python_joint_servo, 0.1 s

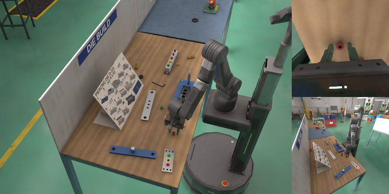R joints -63 38 104 0 38 153, 308 335 29, 1 0 -100, 100 -1 1, 38. Torso joints 475. Base. Camera 82 1444 1493, 24 -65 -72, -95 -32 -2
arm.servo_j([-1.092, 0.660, 1.809, -0.008, 0.669, 2.675])
arm.gripper.move(0.038)
torso.move(0.475)
base.move(0.000, 0.000, 0.000)

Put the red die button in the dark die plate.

arm.servo_j([-1.092, 0.661, 1.806, -0.009, 0.673, 2.676])
arm.gripper.move(0.000)
